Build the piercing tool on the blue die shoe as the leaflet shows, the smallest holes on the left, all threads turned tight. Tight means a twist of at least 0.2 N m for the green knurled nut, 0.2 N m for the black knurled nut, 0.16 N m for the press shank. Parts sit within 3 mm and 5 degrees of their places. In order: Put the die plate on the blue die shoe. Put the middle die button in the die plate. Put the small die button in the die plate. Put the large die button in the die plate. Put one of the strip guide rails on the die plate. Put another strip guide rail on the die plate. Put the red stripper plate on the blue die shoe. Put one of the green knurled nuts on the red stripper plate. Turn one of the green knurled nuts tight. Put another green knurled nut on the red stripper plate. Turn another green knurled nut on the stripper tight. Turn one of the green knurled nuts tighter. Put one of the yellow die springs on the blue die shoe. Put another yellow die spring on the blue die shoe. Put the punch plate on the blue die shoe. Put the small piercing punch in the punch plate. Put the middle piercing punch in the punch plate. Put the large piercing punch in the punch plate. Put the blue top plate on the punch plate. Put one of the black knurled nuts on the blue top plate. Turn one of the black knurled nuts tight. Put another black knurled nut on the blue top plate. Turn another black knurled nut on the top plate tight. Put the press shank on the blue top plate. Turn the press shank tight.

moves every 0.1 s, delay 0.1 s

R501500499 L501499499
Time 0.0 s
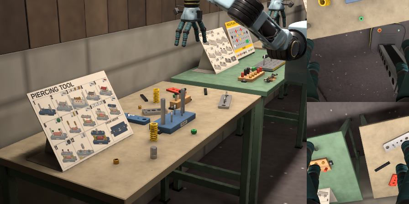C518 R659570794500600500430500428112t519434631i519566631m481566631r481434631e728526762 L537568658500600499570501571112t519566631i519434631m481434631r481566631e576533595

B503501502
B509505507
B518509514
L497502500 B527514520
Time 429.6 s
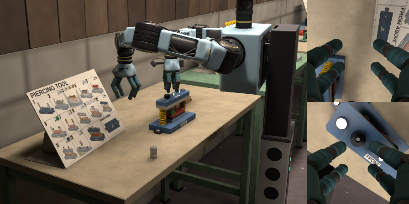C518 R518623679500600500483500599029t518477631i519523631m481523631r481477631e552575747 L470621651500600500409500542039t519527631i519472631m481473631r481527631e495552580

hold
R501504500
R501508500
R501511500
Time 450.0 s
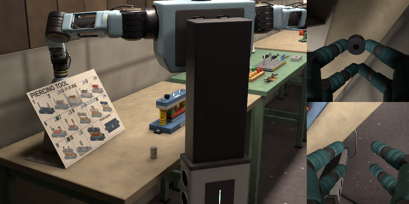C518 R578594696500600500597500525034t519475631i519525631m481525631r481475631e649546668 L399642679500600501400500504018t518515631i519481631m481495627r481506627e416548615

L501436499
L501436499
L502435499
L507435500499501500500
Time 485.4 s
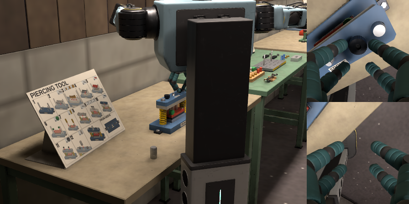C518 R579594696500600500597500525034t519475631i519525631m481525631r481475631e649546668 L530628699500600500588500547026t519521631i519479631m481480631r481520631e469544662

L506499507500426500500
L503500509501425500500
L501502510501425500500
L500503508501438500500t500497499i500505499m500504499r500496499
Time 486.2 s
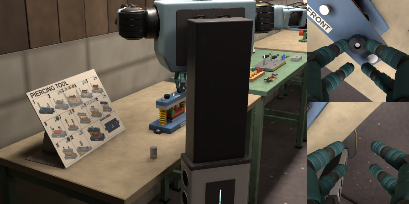C518 R579594696500600500597500525034t519475631i519525631m481525631r481475631e649546668 L533629703500600500474500597020t519518630i519481631m481488628r481512628e474545663

L498500489500567500500t500491496i500517493m500508497r500492497
L495500489500572500500t500492497i500516494m500502499r500498499
L493500489500574499500
L491500491500575499500t500491497i500518493m500504498r500496498
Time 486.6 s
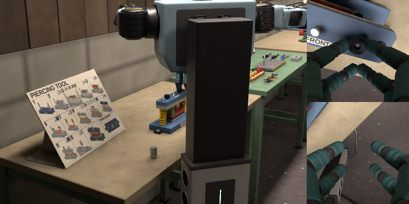C518 R579594696500600500597500525034t519475631i519525631m481525631r481475631e649546668 L532629701500600500537500593019t519517630i519482631m481494626r481506626e472545663

L490500493500575499500t500490496i500519492m500506497r500494497
L489500495500575500500t500487496i500522491m500508497r500492497
L488500497500575500500i500521492e493498499
L488500499500575500500t500488496
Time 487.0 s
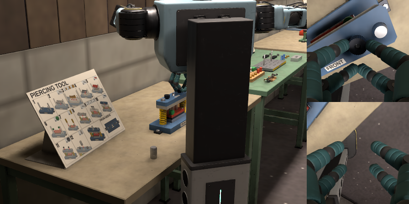C518 R579594696500600500597500525034t519475631i519525631m481525631r481475631e649546668 L530629698500600500593500536019t519517630i519482630m481494626r481506626e469546662

L488500502500575500500i500519492m500506497r500494497
L489500504500574500500t500489496i500517493m500505498r500495498
L490500506500574500500t500490497i500516494m500503499r500497499
L491500508499574499500t500491497i500515495m500502499r500498499
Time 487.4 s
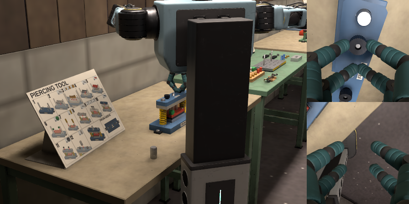C518 R579594696500600500597500525034t519475631i519525631m481525631r481475631e649546668 L526629698500600500589500455019t519517630i519482631m481494627r481506627e466545662

L493500510499575499500i500514495m500502499r500498499
L495500510500575500500t500492497i500513495m500501499r500499499
L497500511500575500500i500512496r500499500
L499500509500562500500
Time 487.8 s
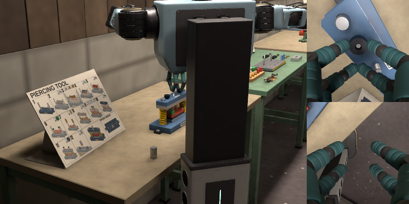C518 R579594696500600500597500525034t519475631i519525631m481525631r481475631e649546668 L524629701500600500537500407019t519518630i519483631m481493627r481507627e465547661

L500500506500540500500t500489497i500514495m500503499r500497499
Lm500504499r500496498
Li500514495
hold
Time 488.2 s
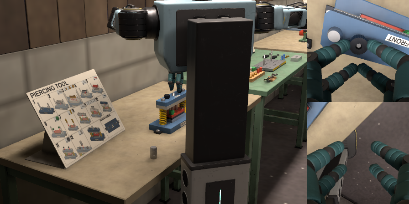C518 R579594696500600500597500525034t519475631i519525631m481525631r481475631e649546668 L524629704500600500475500403019t519518630i519483630m481493627r481507627e466548661

Lt500490497i500513496m500502499r500498499
Lt500493498i500509497m500501499r500499499
L499499500t500498499i500503499m500501500r500499500
L499498499500496500500t500501500i500499500m500499500r500501500
L499497496500478500500t500503500i500497500m500497500r500503500
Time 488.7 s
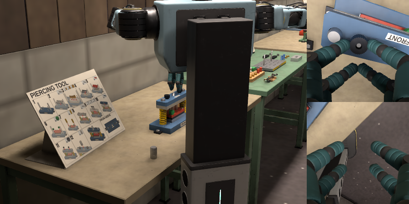C518 R579594696500600500597500525034t519475631i519525631m481525631r481475631e649546668 L524629704500600500472500404020t519519631i519483631m481493627r481507627e466548661

L499497492501456500500t500503500i500496500m500496500r500504500e496494499
L500497490501440500500e496493499
L501498488501432500500t500501500e498494500
L503499489500430500500t500499500m500493501r500506501e500495500
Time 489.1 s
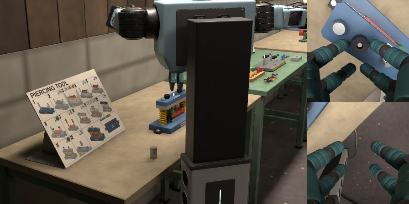C518 R579594696500600500597500525034t519475631i519525631m481525631r481475631e649546668 L524629702500600500518500402028t519523631i519479631m481490627r481511627e465546661

L505499489500429500500t500499500i500499500m500491502r500508502
L507499491500428500500m500491503r500509503
L508499492500428500500m500493502
L509500495500428500500t500501500r500505501
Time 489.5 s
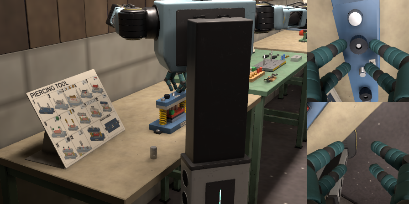C518 R579594696500600500597500525034t519475631i519525631m481525631r481475631e649546668 L526628699500600500582500443028t519522631i519478631m481481630r481519630e465545661

L509500496500428500500m500497501r500503501
L510502498500428500500
L509503500500432501500
L506503500500450501500
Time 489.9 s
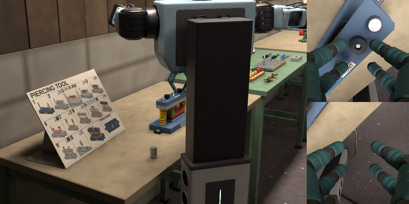C518 R579594696500600500597500525034t519475631i519525631m481525631r481475631e649546668 L529629698500600500600500509029t519523631i519478631m481478631r481522631e468545662

hold
L501500499
hold
hold
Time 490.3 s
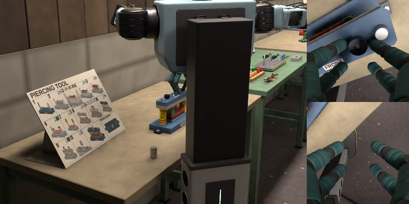C518 R579594696500600500597500525034t519475631i519525631m481525631r481475631e649546668 L531630699499600499586501551029t519523631i519478631m481477631r481523631e470545662

hold
Lt500489500i500511500m500512500r500488500
hold
L500500498t500498499i500504499m500504499r500496499
L500500498500502499500t500491495i500518492m500514493r500486493
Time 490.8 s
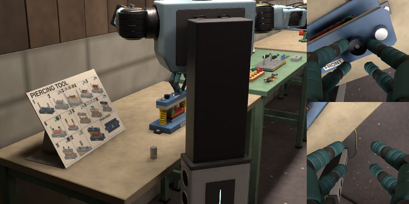C518 R579594696500600500597500525034t519475631i519525631m481525631r481475631e649546668 L531629699500600500586501551020t519518632i519481632m481485631r481515631e470545662

L498500497500515499500t500481490i500532482m500525484r500474484
L496499497500530499500t500476487i500537476m500530479r500470479
L494499496500541500500t500477488m500523484r500477484
L493499496500544500500t500475488i500538476m500524484r500476484
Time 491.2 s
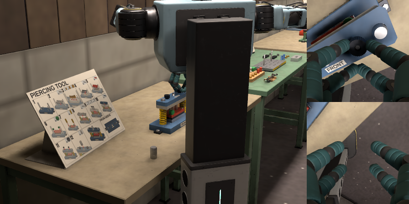C518 R579594696500600500597500525034t519475631i519525631m481525631r481475631e649546668 L530630699500600499592500539017t519516630i519483630m481495626r481505626e469545662

L495498497500533500500
hold
hold
hold
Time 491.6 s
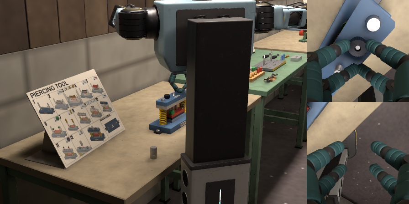C518 R579594696500600500597500525034t519475631i519525631m481525631r481475631e649546668 L529630698499600499600501501017t519516629i519483630m481495626r481505626e468546662

hold
hold
hold
hold
L497499498501513499500
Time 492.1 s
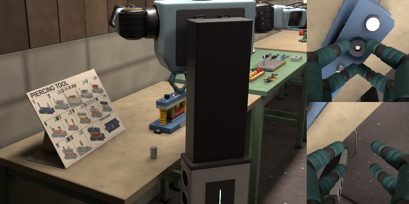C518 R579594696500600500597500525034t519475631i519525631m481525631r481475631e649546668 L528630698499600499600501499017t519516629i519483630m481495626r481505626e468546662

L495499498501525499500
L494499499500535499500
L494499499500536500500
L495499499500527500500
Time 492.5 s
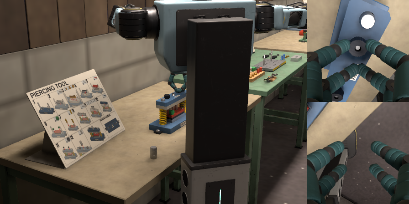C518 R579594696500600500597500525034t519475631i519525631m481525631r481475631e649546668 L527630698500600500596500474017t519516630i519483630m481495626r481505626e467546662

hold
hold
hold
L498499498500501500500
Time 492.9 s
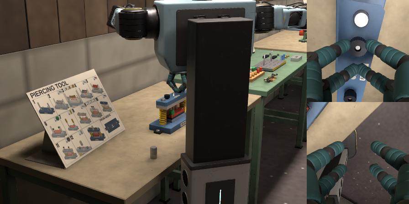C518 R579594696500600500597500525034t519475631i519525631m481525631r481475631e649546668 L527630699500600500590500457017t519516630i519483630m481495626r481505626e466546662

hold
hold
hold
L497499499500511500500
L496499500500522500500e500498500
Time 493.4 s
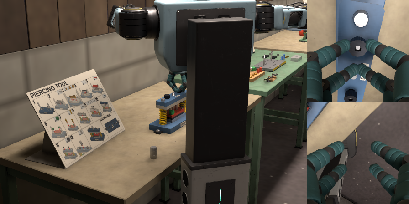C518 R579594696500600500597500525034t519475631i519525631m481525631r481475631e649546668 L527630699500600500590500456017t519516630i519483630m481495626r481505626e466546661

L495499501500531500500e500499500
L495499502500532499500i501538476e500498500
L495499501500524499500t499476489i501538476e499501500
Li501538476
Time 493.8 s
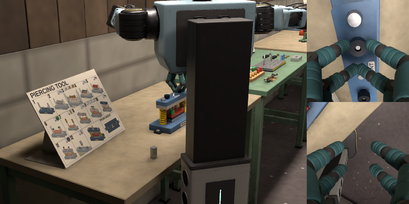C518 R579594696500600500597500525034t519475631i519525631m481525631r481475631e649546668 L526630699500600500574500433017t520516630i519484630m481495626r481505626e466545661

Li501538476
Li501537476
L498499498i502537476
Li502537476
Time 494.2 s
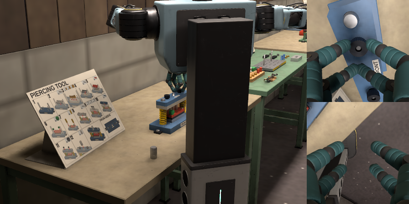C518 R579594696500600500597500525034t519475631i519525631m481525631r481475631e649546668 L526630700500600500566500425017t520517630i519484630m481495626r481505626e465546661

L498499498500502500500i502537476
L498499499500506500500i502537476
L497499499500509500500i502537476
L497499499501510500500i502537476
L497499499501509500500t498475488i502537476
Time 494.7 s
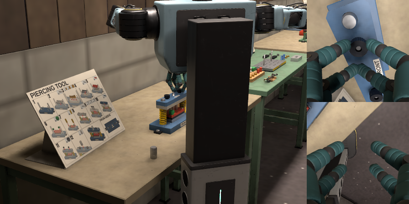C518 R579594696500600500597500525034t519475631i519525631m481525631r481475631e649546668 L525630700500600500561500421017t520517630i519484630m481495626r481505626e465546661

Li502537476
L495499497500503500500i502536477
L495499496i502535477
Li502535477
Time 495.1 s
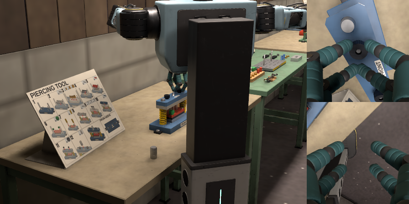C518 R579594696500600500597500525034t519475631i519525631m481525631r481475631e649546668 L526630701500600500556500417013t519515630i519486630m481495626r481505626e465546661

Li502535477
Lt500482492i502528485m500519489r500481489
Lt500494498i501510496m500507497r500493497
Lt500501500i500499500m500499500r500501500
Lt499503500i500497500m500497500r500503500
Lt499504500i500497500m500496500r500504500
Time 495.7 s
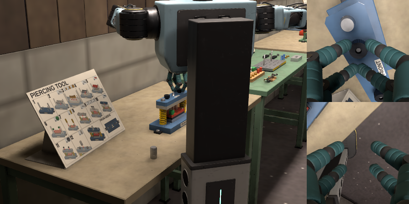C518 R579594696500600500597500525034t519475631i519525631m481525631r481475631e649546668 L526630700500600500556500417017t519517630i519484630m481494627r481506627e465546661

hold
hold
hold
L500498499t500503500i500496500m500493501r500507501
